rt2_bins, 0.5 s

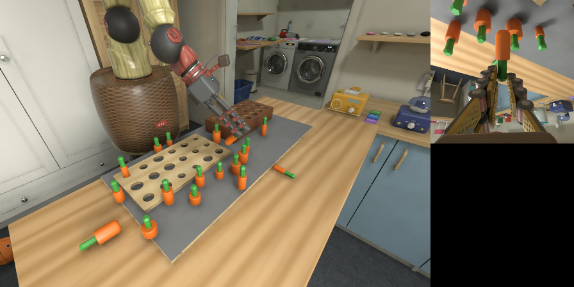R 630 31 155, 52 40 -75, -63 78 -2, 14. Camera 933 -354 419, -61 57 -55, 69 72 -2

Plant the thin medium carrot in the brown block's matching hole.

0 75 209 135 161 87 167 255
